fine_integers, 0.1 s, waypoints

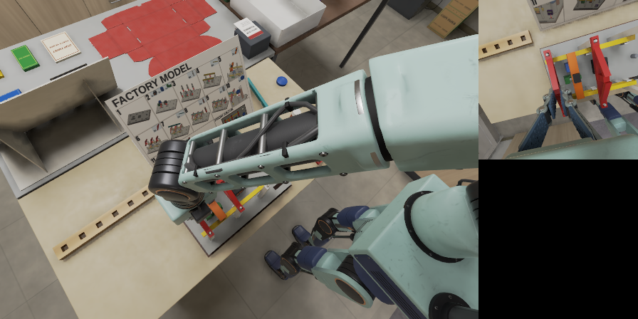R 396 384 167, 0 1 -100, 1 -100 -1, 11. Base. Camera 283 408 741, 24 -32 -92, -63 -77 10
39576,38422,16700,-31322,-87,55,1069,0,0,0

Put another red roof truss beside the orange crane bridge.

39533,38394,16408,-31327,-95,125,0,-4,5,0
